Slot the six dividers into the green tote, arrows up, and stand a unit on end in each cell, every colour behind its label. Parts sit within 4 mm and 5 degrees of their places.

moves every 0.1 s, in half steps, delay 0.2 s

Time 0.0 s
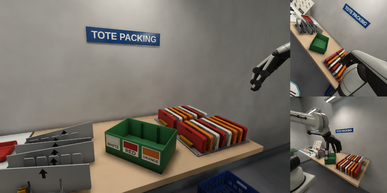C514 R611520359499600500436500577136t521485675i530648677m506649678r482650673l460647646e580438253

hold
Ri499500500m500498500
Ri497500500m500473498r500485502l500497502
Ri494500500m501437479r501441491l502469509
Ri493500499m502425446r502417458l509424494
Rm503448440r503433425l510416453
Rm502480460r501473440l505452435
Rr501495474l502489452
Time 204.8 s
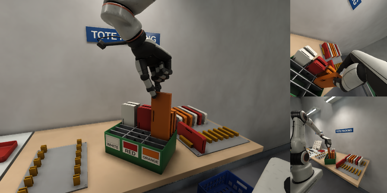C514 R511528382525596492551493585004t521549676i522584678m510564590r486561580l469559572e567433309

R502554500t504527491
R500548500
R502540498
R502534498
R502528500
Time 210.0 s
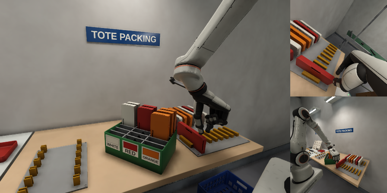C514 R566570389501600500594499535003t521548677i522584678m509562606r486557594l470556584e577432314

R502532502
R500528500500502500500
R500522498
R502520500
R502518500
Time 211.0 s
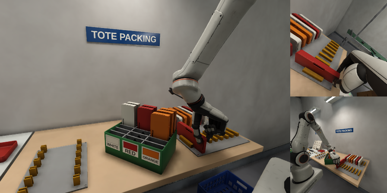C514 R566581389501600500594499533009t521544677i522588678m509562606r486557594l470556584e571435323

Rt500507500i500496501
Ri500496500
Rt500501499i500498499
Rt501505498i501495498m500500497r500500497l500500498
Rm500499495r500500496l501500496
Rt501507498i501494498r500500496l501501496
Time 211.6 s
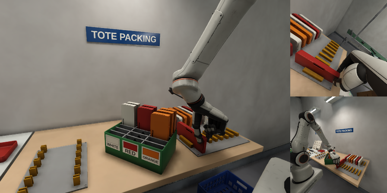C514 R566581389501600500594499533005t521547677i522586679m509562606r486557594l470556584e571435323

Rm500500495r500500496l501501496
R502494500m500500495r500500496l501501497
R502472498504500501500m500500496r499501496l500501497
R503444496510500504500m500500496r499501496l500501497
R499420504513500504500m500500496l500501497
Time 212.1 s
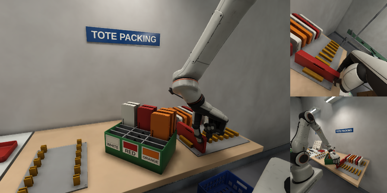C514 R566581389501600500594499533004t521548676i522586678m509562599r486557588l470557579e571435323

R493410517513500504500m500501496r500502498
R486414536513500504500
R481426554515500507500
R474442569515500507500
R471454576513500504500
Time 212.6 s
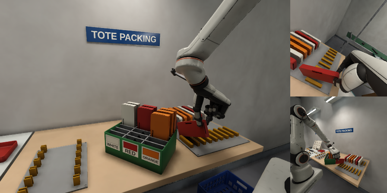C514 R564561394498599512594498533005t521548676i522586678m509563593r486559583l470558575e581430308

R474468573512500502500
R478472561512500504500
R485458538
R493440519
R499438508504500501500
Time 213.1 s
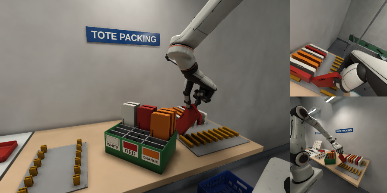C514 R557549413493597523594499533005t521548676i522586678m509563592r486560583l470558575e579431312

R499448504
R500470502
hold
hold
hold
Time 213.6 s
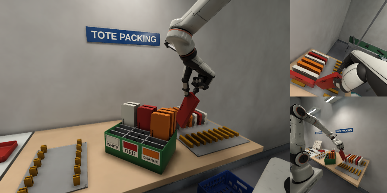C514 R555536416493597525594499533005t521548676i522586678m509563592r486560583l470558575e582430308

hold
R498472498500498500500t502512497i502488497m500500501
R494442497t502521494i503480494
R483420493496494497500t503526491i504475491m500501499r500501498
R471412489493490495500m500501497l500501498
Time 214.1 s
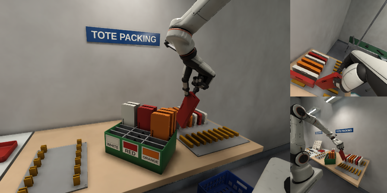C514 R555534417493597525594499533004t521548676i522585678m509563593r486560583l470558575e583430307

R456412486491488492500t503526491i504474490r499501497
R444418483491484490500m500500498
R432428481490480488500
R425434477488478488500
R419444474486476487500
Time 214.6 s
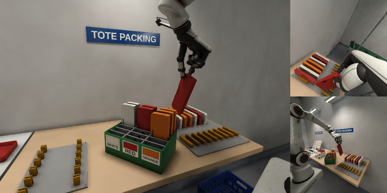C514 R546511413496598519590496543003t521549676i522585678m509564590r485561580l469559573e584429304

R415448474484474487500
R411456473484474487500
R409460473484472487500
R408466470482472485500
R408470470482472485500
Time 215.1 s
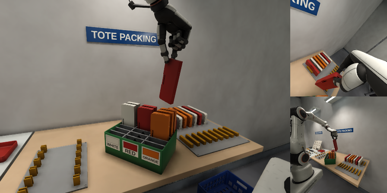C514 R524496406506600506578492563003t521550676i522585678m510564590r485561580l469559573e575431309

R408482470484472487500
R414494471486474487500
R429512476488478490500
R448528483489484492500
R473538491494490497500
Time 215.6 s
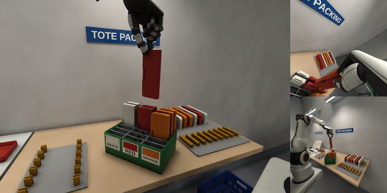C514 R499489397520598494558493581003t521550676i522585678m510564590r485561580l469559573e558437316

R491538494
R500522498500498502500
R502506500
hold
hold
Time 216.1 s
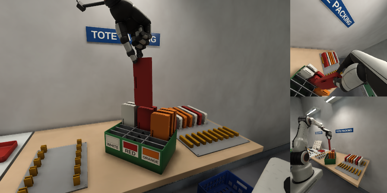C514 R492497394525596492551494586003t521550676i522585678m510564590r485561580l469559573e553440317

hold
hold
hold
R506498501
hold
